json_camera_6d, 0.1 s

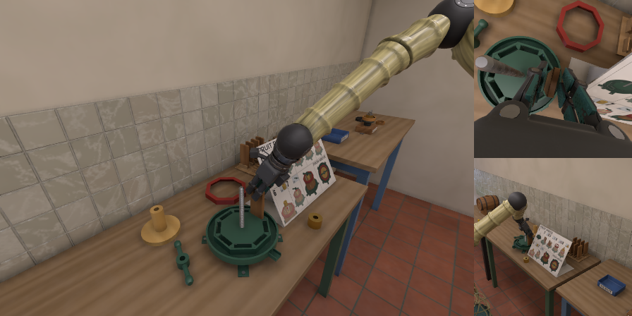R 66 103 699, -33 62 71, 70 -34 63, 30. Base. Camera 575, -2 -89 -45
{"arm": {"position": [0.066, 0.103, 0.699], "rotation": [-0.635, -0.702, 0.322, 0.699, -0.344, 0.628], "gripper": 0.030}, "base": [0.000, 0.000, 0.000]}

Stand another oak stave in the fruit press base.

{"arm": {"position": [0.066, 0.093, 0.694], "rotation": [-0.636, -0.702, 0.322, 0.698, -0.345, 0.628], "gripper": 0.030}, "base": [0.000, 0.000, 0.000]}
